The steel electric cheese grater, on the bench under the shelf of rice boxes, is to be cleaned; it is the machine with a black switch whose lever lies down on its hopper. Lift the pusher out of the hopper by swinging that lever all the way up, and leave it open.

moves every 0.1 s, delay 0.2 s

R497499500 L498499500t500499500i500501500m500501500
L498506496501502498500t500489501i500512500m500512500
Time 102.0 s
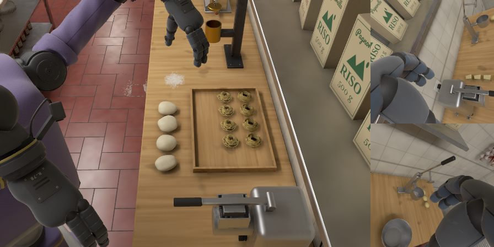C546 R460616315500600500571500430083t517489604i526592607m507592607e377603307 L501613418499600500429500570082t517511604i526408607m507408607e452607489

L500517490502504495500
R498499500 L501530484503507493500t500485501i500511500m500511500
L502542478504509490500t500487500i500511500m500511500
L502549475505511489500t500487500i500512500m500512500
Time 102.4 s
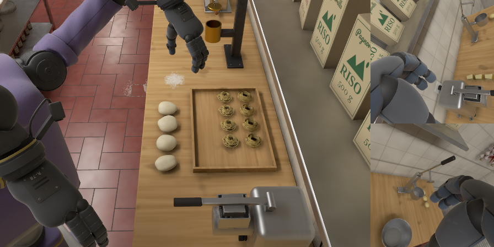C546 R460616315500600500571500430083t517489604i526592607m507592607e377603307 L502620415505600502433502574064t517500605i526419607m507419607e454611489

L500550475505512488500t500494500i500511500m500511500
L498550475504512488500t500495500i500505500m500505500
L497550475504511488500t500499500i500501500m500501500e511523495
L496551476505511488500t500490499i500506499m500503499
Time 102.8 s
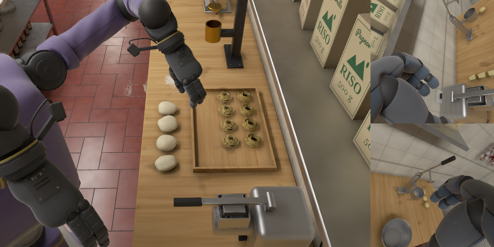C546 R460616315500600500571500430083t517489604i526592607m507592607e377603307 L504642404523597507447507585041t517489606i526432607m507432607e460624488

L494551476505512488500t500501500i500501500m500501500
L492551477505512488500t500491499i500509498m500505499
L491552478505511488500t500503500i500499500m500499500
L488551479505511488500i500499500m500499500
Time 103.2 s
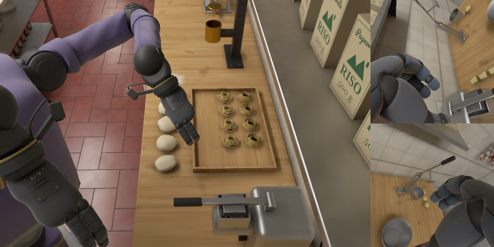C546 R460616315500600500571500430083t517489604i526592607m507592607e377603307 L502664393541591508464508593035t517484605i526434606m507434606e465635484

L484551480505511488500
L479550482505511488500
L474548485505512488500
L471543488504511489500
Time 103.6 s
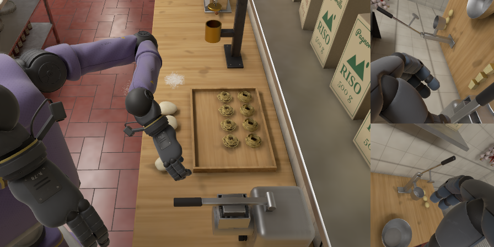C546 R460616315500600500571500430083t517489604i526592607m507592607e377603307 L497687384557582507481505598037t517486605i526433606m507433606e467655479

L469536492504510490500
L472526496503508491500
L476518498502506493500
L484510499501503496500
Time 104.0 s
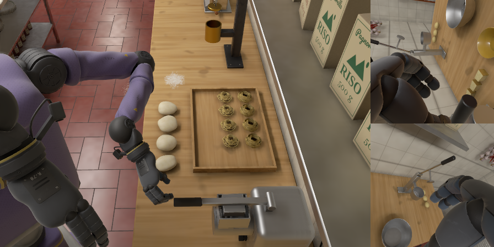C546 R460616315500600500571500430083t517489604i526592607m507592607e377603307 L484704380571571501497501600037t517486605i526433606m507433606e463668477

L492503500
hold
hold
hold
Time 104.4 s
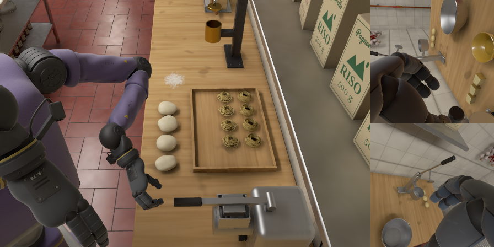C546 R460616315500600500571500430083t517489604i526592607m507592607e377603307 L481706380572569500499501600037t517486605i526433606m507433606e462671477

hold
L497497500
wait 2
L498500500t500499500i500501500m500501500
L500509500t500488500i500512500m500512500
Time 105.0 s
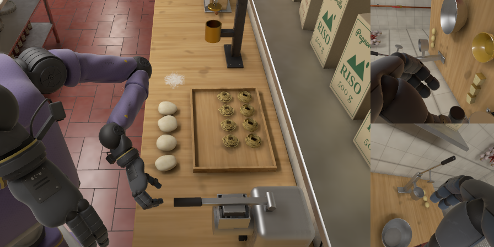C546 R460616315500600500571500430083t517489604i526592607m507592607e377603307 L481705380572569500499501600037t517486605i526433606m507433606e462671476

L502519499
L504529499t500489500i500512500m500512500
L507534499t500492500i500505500m500505500
L513533500t500499500i500504500m500504500
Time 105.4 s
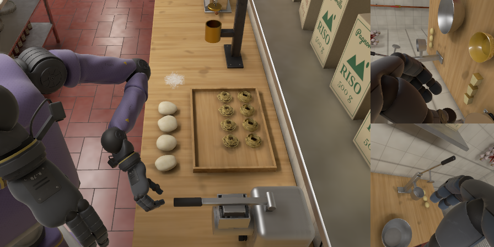C546 R460616315500600500571500430083t517489604i526592607m507592607e377603307 L482713380572569501499501600015t517476605i526445606m507445606e460675476

L519527500t500498500
L524517500t500498499i500502499
L525507500t501488496i500508496m500504498
L522495500t500496499i500503499m500502500
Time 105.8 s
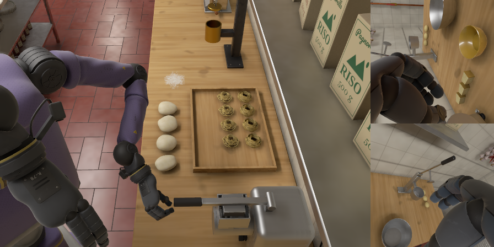C546 R460616315500600500571500430083t517489604i526592607m507592607e377603307 L490725379572569501499500600008t517473605i526448606m507448606e458678476

L516486500t501489497i500508497m500504499
L509482500t502485493i500512494m500505498
L502480500500500499500t500503501i500500501m500498501
L499473499500500497500t498508503i500495502m500494502
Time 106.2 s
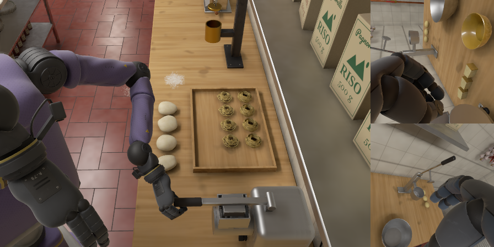C546 R460616315500600500571500430083t517489604i526592607m507592607e377603307 L498721380572569501499500600000t518463602i526455604m507455604e461674475

L499467499500500496500t498510504m500493503
L500460500501500495500t498508503i500497501m500495502
L502455500501500494500m500497501
L507451500500500493500
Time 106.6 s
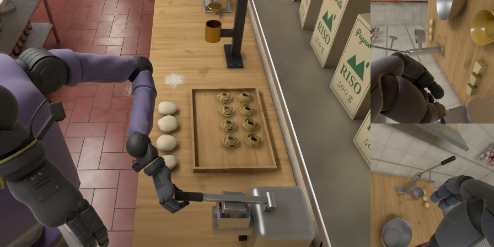C546 R460616315500600500571500430083t517489604i526592607m507592607e377603307 L499709379575566501499500600009t517473606i526448607m507448607e464669476

L512448501500500492500t500499500
L517448501500500492500t500497499m500501500
L522449502500500492500t501496499
L527452502500500492500t500495499m500503499
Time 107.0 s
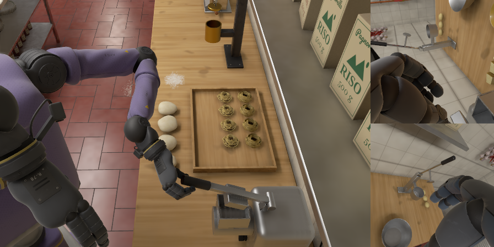C546 R460616315500600500571500430083t517489604i526592607m507592607e377603307 L505688379582557501499500600013t517475607i526445608m507445608e467660477

L532453502500500492500t500495499m500504499
L536457502500500492500t499495498m500505498
L540461502499499492500m500506498
L542467502499499492500
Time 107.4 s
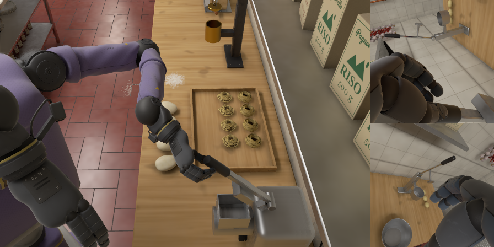C546 R460616315500600500571500430083t517489604i526592607m507592607e377603307 L519670379588548500500499600011t518471606i526445608m507445608e470654475

L541473502500500492500t498497499m500507498
L537479502500500493500i500506498m500505498
L533484502500499494500t500493498i500508497m500506498
L526489502500499496500
